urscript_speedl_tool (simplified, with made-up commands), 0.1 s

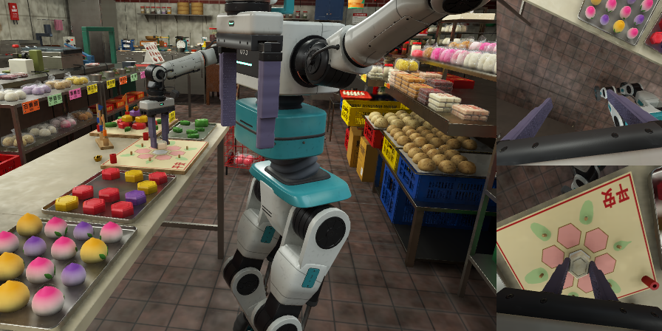R -327 415 1395, 0 100 0, -60 0 -80, 45. L -2 144 576, 0 100 0, -42 0 91, 128. Base. Camera 467, 1 34 94, 100 -2 0

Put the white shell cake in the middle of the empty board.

right: speedl(in_tool([0.001, 0.000, 0.048, 0.00, 0.00, 0.00]), a=5)
right: rq_move(168)
left: speedl(in_tool([0.000, 0.000, 0.000, 0.00, 0.00, 0.00]), a=5)
left: rq_move(0)
set_base([0.000, 0.000, 0.00])
